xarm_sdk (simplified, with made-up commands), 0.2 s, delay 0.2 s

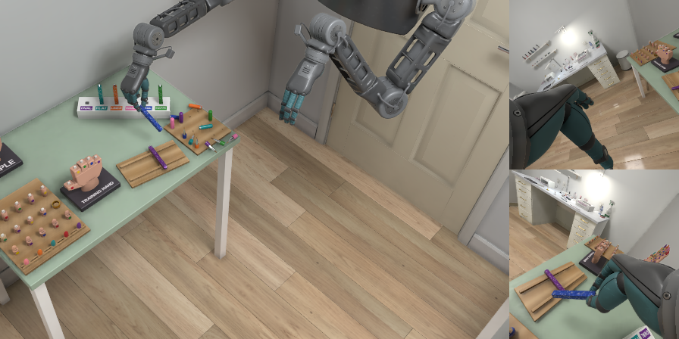R 525 -494 910, 5 16 -99, 100 -5 4, 1, tips 15 35 124, 16 57 126, 7 45 63, -10 43 56. L 459 -3 1138, 0 0 -100, -100 0 0, 96, tips 15 12 123, 21 -106 124, 4 -106 125, -13 -107 122. Base. Camera 1614 468 2301, -58 -29 -76, -51 85 7
right.set_servo_cartesian([524.7, -493.8, 910.0, 177.8, -9.1, 87.7])
right.set_gripper_position(9)
right.move_thumb(15.3, 35.0, 123.9)
right.move_index(15.9, 56.7, 126.0)
right.move_middle(6.8, 45.2, 62.8)
right.move_ring(-9.8, 42.8, 55.8)
left.set_servo_cartesian([459.4, -2.6, 1137.8, 179.9, 0.0, -90.0])
left.set_gripper_position(850)
left.move_thumb(15.0, 12.0, 123.1)
left.move_index(21.1, -105.7, 124.2)
left.move_middle(4.0, -106.2, 125.3)
left.move_ring(-12.6, -106.9, 121.5)
base.move(0.0, 0.0, 0.0)

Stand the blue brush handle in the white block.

right.set_servo_cartesian([491.0, -513.6, 915.5, 177.2, 5.9, 97.4])
right.set_gripper_position(0)
right.move_thumb(17.1, 47.6, 119.8)
right.move_index(18.2, 44.2, 120.7)
right.move_middle(6.7, 45.3, 62.8)
right.move_ring(-9.8, 42.8, 55.7)
left.set_servo_cartesian([459.5, -2.7, 1137.9, 180.0, 0.0, -90.0])
base.move(0.0, -0.1, 0.0)
